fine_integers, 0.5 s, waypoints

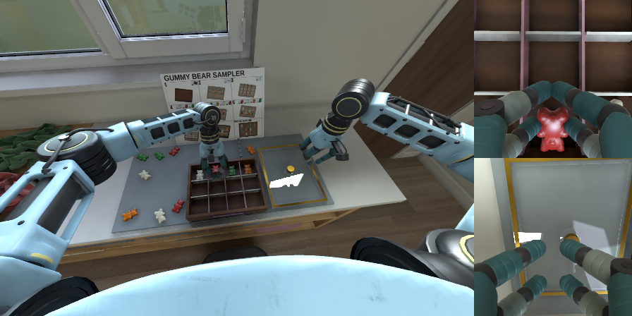R 395 -294 159, 0 0 -100, 0 100 0, 11, tips 19 -13 131, 19 14 131, -19 14 131, -19 -14 131. L 425 39 67, -39 0 -92, -1 100 0, 0, tips 18 5 131, 19 -8 131, -19 -18 131, -19 18 131. Base. Camera 125 -10 593, 56 -6 -83, -11 -99 0
39462,-29439,15860,56,31376,14,1089,1855,-1345,13066,1857,1365,13081,-1857,1376,13108,-1857,-1374,13079,42544,3892,6656,143,-27389,-3,0,1834,527,13121,1857,-766,13119,-1857,-1834,13146,-1857,1796,13142,0,0,0

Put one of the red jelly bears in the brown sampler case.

39418,-29408,15899,56,31375,8,1101,1856,-1213,13021,1857,1298,13076,-1857,1332,13100,-1857,-1329,13071,42583,3885,5132,148,-27384,7,2440,1835,2090,13092,1857,-2129,13100,-1857,-2138,13146,-1857,2100,13143,18,0,-4
